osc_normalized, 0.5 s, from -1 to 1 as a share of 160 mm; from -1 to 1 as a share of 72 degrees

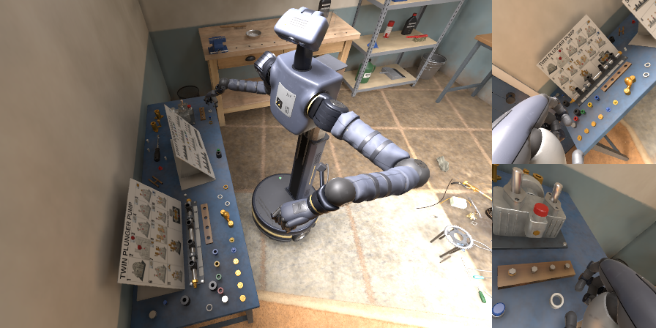R 255 -641 837, 12 4 -99, 50 -87 2, 18, tips 17 24 106, 17 70 108, 6 44 74, -10 40 66, -21 39 60. L 420 460 1153, 0 0 -100, -88 47 0, 23, tips 17 -21 106, 16 -73 108, 6 -44 74, -10 -40 66, -21 -39 60. Base. Camera 685 697 1860, -29 -57 -77, -87 49 -4

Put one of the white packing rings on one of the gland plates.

[0.083, 0.014, -0.107, 0.000, 0.000, 0.000, 0.62, 0.000, 0.000, 0.000, 0.000, 0.000, 0.000, 0.000, 0.000, 0.000, 0.000, 0.000, 0.000, 0.000, 0.000, 0.000, -0.002, 0.002, 0.000, 0.000, 0.000, 0.000, 0.52, 0.000, 0.000, 0.000, 0.000, 0.000, 0.000, 0.000, 0.000, 0.000, 0.000, 0.000, 0.000, 0.000, 0.000, 0.000, 0.000, 0.000, 0.000]
